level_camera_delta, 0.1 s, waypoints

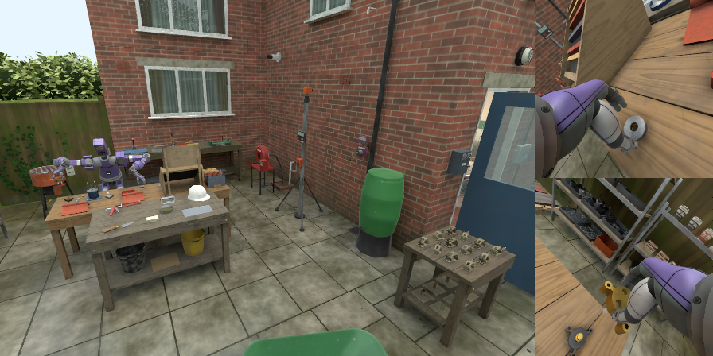R -2389 1060 2812, -4 100 -4, -72 -6 -70, 42, tips 15 17 124, 24 76 126, 6 72 126, -10 43 56. L -1690 1284 3295, 5 100 0, -99 5 9, 64, tips 15 -7 124, 23 -86 125, 6 -86 125, -10 -40 66. Base. Camera 2097, 0 34 94, 100 -1 0

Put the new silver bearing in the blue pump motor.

R501498500500501500485t500524494i499488498m500488496r500500500 L500528500500500500501t500500500i500500500m500500500r500500500 B500500500
